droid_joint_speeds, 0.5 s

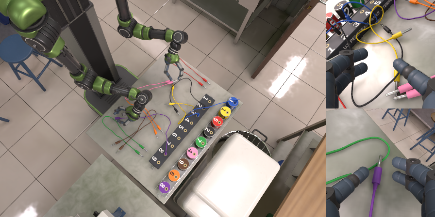R joints -23 6 90 -48 -109 -162, 386 -216 39, -62 -54 -58, -78 53 33, 32, tips 0 -25 146, 12 24 147, -12 24 147. L joints 20 -7 114 52 -113 7, 495 178 108, 68 -51 -53, -73 -57 -38, 36, tips 0 27 145, 12 -26 146, -12 -26 147. Torso joints 623. Base. Camera 855 -362 1369, -21 26 -94, 76 65 1

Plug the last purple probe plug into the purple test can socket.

[-0.04, -0.03, 0.00, 0.00, 0.05, 0.03, 0.89, 0.000, 0.023, -0.008, 0.000, -0.018, -0.006, 0.000, -0.018, -0.006, 0.00, 0.00, 0.00, 0.00, 0.00, 0.00, 0.72, 0.000, 0.000, 0.000, 0.000, 0.000, 0.000, 0.000, 0.000, 0.000, 0.000, 0.000, 0.000, 0.000]
